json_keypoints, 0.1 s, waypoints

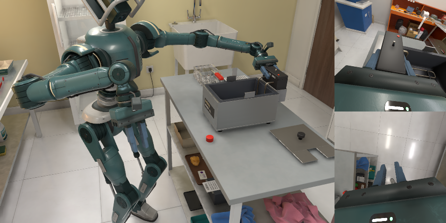R 492 -443 289, 29 -16 -94, -39 -92 4, 24. L 651 423 205, 66 -67 -34, -71 -70 0, 52. Base. Camera 920 -959 779, -47 73 -50, 85 52 -3
{"right": {"points": [456.4, -423.4, 402.0, 500.1, -422.2, 288.1, 482.9, -463.0, 289.7]}, "left": {"points": [571.9, 503.3, 245.6, 625.5, 397.6, 205.0, 676.8, 448.1, 204.9]}, "base": [0.0, 0.0, 0.000]}

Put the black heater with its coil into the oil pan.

{"right": {"points": [457.1, -424.3, 401.6, 500.8, -423.0, 287.6, 483.6, -463.9, 289.2]}, "left": {"points": [572.3, 503.4, 246.2, 618.3, 391.0, 205.5, 682.9, 453.6, 204.8]}, "base": [-0.1, 0.1, 0.000]}
